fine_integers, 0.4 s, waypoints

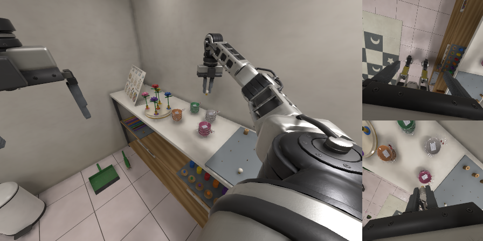R 430 -580 275, 0 0 -100, -68 -73 0, 16. L 402 -14 371, 0 0 -100, 0 -100 0, 110. Base. Head -45 35. Camera 101 -62 503, 58 -58 -57, -71 -71 0
43008,-57971,27473,-29238,11443,7,1641,40245,-1390,37078,31415,21,27,11000,0,0,0,-7855,6093

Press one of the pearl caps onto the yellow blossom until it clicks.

43108,-57964,27432,-29245,11444,41,44,40349,-1387,37036,31414,21,-3,11000,9581,0,0,-7853,6095
